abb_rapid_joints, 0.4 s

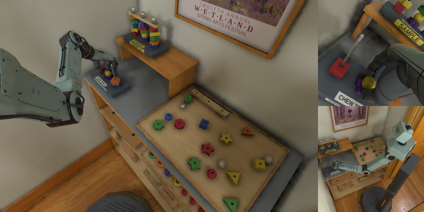R joints -35 24 77 -32 -83 60, 640 277 70, 0 0 -100, 90 -43 0, 31, tips 19 29 149, 31 78 150, 8 80 151, -13 49 77. Torso joints 833. Base. Camera 55 -283 678, 59 25 -76, 39 -92 0
MoveAbsJ [-35.2,23.9,77.4,-31.8,-82.5,59.5], vmax, fine, tool0;
g_MoveTo 30.8;
Set_thumb [19.5,29.0,149.0];
Set_index [31.2,78.2,150.3];
Set_middle [8.1,79.7,150.6];
Set_ring [-13.3,49.0,76.7];
Set_torso [832.7];
Set_base [0.0,0.0,0.0];

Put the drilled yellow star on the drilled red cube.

g_MoveTo 48.6;
Set_thumb [19.4,20.8,149.0];
Set_index [31.2,89.9,150.3];
Set_middle [8.1,90.0,150.0];
Set_ring [-13.3,49.0,78.7];
Set_base [0.2,0.0,0.0];
